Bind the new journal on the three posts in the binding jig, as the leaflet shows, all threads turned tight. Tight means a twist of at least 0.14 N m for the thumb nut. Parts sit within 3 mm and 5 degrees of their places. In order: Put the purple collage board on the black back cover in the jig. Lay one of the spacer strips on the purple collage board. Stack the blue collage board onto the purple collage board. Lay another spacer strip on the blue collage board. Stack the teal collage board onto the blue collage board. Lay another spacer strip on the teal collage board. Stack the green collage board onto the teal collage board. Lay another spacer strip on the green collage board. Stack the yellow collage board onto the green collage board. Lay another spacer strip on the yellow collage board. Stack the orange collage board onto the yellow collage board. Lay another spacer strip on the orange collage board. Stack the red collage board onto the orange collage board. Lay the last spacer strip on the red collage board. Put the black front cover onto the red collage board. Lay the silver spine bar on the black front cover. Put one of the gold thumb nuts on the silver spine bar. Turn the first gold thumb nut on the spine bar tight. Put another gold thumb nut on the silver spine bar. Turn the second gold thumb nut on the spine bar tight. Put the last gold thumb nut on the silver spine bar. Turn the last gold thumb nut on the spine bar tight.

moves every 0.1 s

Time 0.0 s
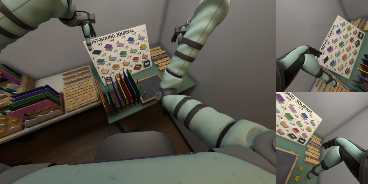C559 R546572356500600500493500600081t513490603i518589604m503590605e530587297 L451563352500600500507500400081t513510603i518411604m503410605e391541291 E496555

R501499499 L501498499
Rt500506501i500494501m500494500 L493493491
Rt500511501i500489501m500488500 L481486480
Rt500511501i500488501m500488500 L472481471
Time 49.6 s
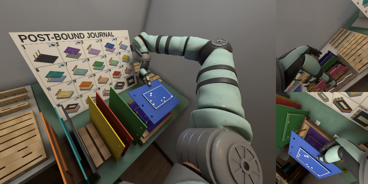C543 R527568333546511412484599504000t513536604i518546605m504546605e569520328 L403544232500600500568500426081t513510603i518411604m503410605e399523146 E456532

R490504489499501496500
R493503492
R496502495
R499503497
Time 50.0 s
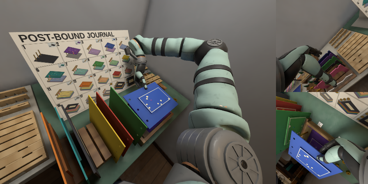C543 R524570329546509412488599504000t513536604i518546605m504546605e567521329 L403544232500600500567500426081t513510603i518411604m503410605e399523146 E456532

R500503498
R501504499
R501504499
R501504499
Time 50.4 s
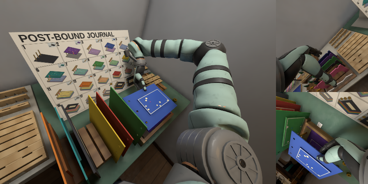C543 R524572329546509411488599504000t513536604i518546605m504546605e567522330 L403544232500600500567500426081t513510603i518411604m503410605e399523146 E456532

R501504499
R500503499
R500503499
R501505499
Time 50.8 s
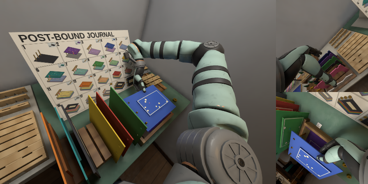C543 R524575329546509411488599504000t513536604i518546605m504546605e566523330 L403544232500600500567500426081t513510603i518411604m503410605e399523146 E456532

R501505499
R501503499
hold
R500498499
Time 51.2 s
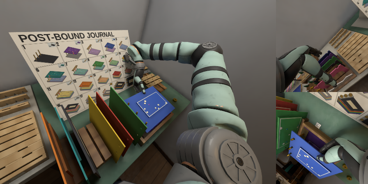C543 R524577329546509411488599504000t513536604i518546605m504546605e566524330 L403544232500600500567500426081t513510603i518411604m503410605e399523146 E456532

R500498499
hold
R501502499
R501506499
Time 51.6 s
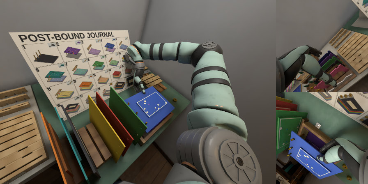C543 R524577329546509411488599504000t513536604i518546605m504546605e566524330 L403544232500600500568500426081t513510603i518411604m503410605e399523146 E456532

R500508499
R500508499
R501508499
R501506499
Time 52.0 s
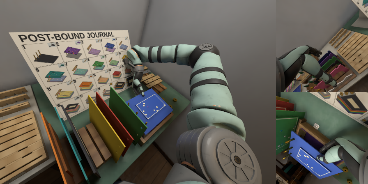C543 R524581329546509411488599503000t513536604i518546605m504546605e565526331 L403544232500600500567500426081t513510603i518411604m503410605e399523146 E456532

R501503499
hold
Rt504522490m500495498
hold
